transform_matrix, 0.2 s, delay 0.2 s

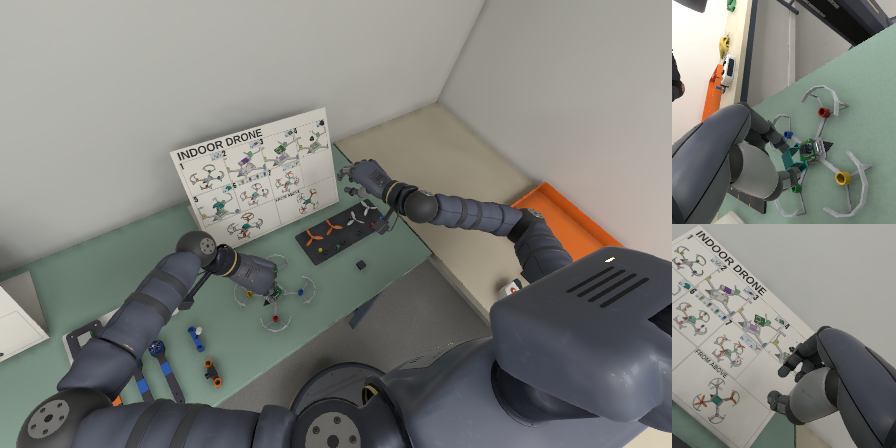R 577 -50 203, 55 19 -81, 73 36 58, 9, tips 16 30 124, 15 64 125, 6 43 74, -10 40 66, -21 39 60. L 428 210 72, 24 -28 -93, 72 69 -2, 8, tips 16 -30 124, 16 -61 126, 7 -45 63, -10 -43 56, -22 -42 51. Base. Camera 117 285 845, 45 -34 -83, -39 -91 16
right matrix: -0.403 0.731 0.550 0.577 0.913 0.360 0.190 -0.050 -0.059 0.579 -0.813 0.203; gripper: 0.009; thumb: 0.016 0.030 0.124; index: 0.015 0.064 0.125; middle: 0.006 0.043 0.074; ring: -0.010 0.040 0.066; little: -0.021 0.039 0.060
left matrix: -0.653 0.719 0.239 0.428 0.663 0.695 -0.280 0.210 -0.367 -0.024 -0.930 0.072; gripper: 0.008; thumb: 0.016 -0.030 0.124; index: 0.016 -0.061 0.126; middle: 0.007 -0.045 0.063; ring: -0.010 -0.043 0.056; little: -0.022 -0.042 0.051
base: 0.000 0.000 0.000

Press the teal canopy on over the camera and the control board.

right matrix: -0.404 0.731 0.550 0.577 0.913 0.361 0.191 -0.050 -0.059 0.579 -0.813 0.203; gripper: 0.010; middle: 0.006 0.044 0.074; ring: -0.010 0.041 0.066; little: -0.021 0.039 0.059
left matrix: -0.464 0.865 0.190 0.419 0.790 0.501 -0.353 0.186 -0.400 -0.014 -0.916 0.056; gripper: 0.000; thumb: 0.016 -0.041 0.122; index: 0.017 -0.050 0.122
